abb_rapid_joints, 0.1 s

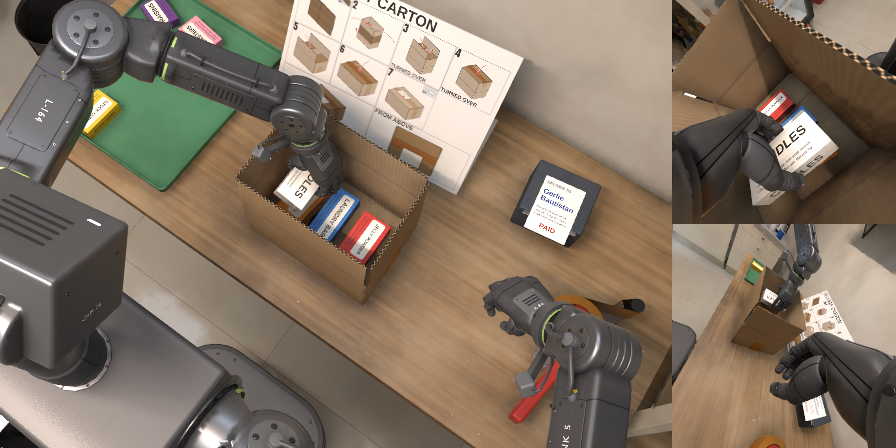R joints 57 90 -54 111 -62 67 132, 414 -345 273, 0 0 -100, 42 91 0, 12, tips 13 27 104, 18 52 105, 3 52 105, -10 52 102, -23 54 92. L joints 92 23 -110 92 97 -59 -25, 480 45 135, 0 41 -91, 2 91 41, 49, tips 12 -9 104, 17 -70 105, 3 -70 105, -11 -70 102, -23 -73 92. Torso joints 772. Base. Camera 108 -283 1182, 30 21 -93, 58 -82 0
T_ROB_R: MoveAbsJ [57.5,89.7,-53.9,111.1,-61.9,67.0,131.5], vmax, fine, tool0;
T_ROB_R: g_MoveTo 12.0;
T_ROB_R: Set_thumb [12.5,27.1,104.4];
T_ROB_R: Set_index [17.7,51.8,105.4];
T_ROB_R: Set_middle [3.3,51.7,105.0];
T_ROB_R: Set_ring [-10.3,52.2,102.3];
T_ROB_R: Set_little [-23.1,53.8,91.8];
T_ROB_L: MoveAbsJ [92.1,23.4,-109.9,92.4,97.0,-59.2,-24.8], vmax, fine, tool0;
T_ROB_L: g_MoveTo 49.0;
T_ROB_L: Set_thumb [12.1,-8.8,104.4];
T_ROB_L: Set_index [17.5,-70.5,105.2];
T_ROB_L: Set_middle [3.0,-70.3,105.2];
T_ROB_L: Set_ring [-10.7,-69.9,101.9];
T_ROB_L: Set_little [-22.8,-72.6,91.8];
Set_torso [771.9];
Set_base [0.0,0.0,0.0];

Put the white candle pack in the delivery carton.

T_ROB_R: MoveAbsJ [57.4,89.8,-54.0,111.1,-61.8,66.9,131.4], vmax, fine, tool0;
T_ROB_R: Set_thumb [13.0,26.7,104.4];
T_ROB_R: Set_index [18.0,52.2,105.9];
T_ROB_R: Set_little [-23.0,53.8,91.8];
T_ROB_L: MoveAbsJ [86.8,22.9,-112.4,89.8,92.9,-54.4,-25.6], vmax, fine, tool0;
T_ROB_L: g_MoveTo 34.2;
T_ROB_L: Set_thumb [12.1,-27.7,101.6];
T_ROB_L: Set_index [17.4,-60.4,104.4];
T_ROB_L: Set_middle [3.2,-64.7,104.4];
T_ROB_L: Set_ring [-10.4,-66.1,102.3];
Set_base [0.1,0.0,0.0];
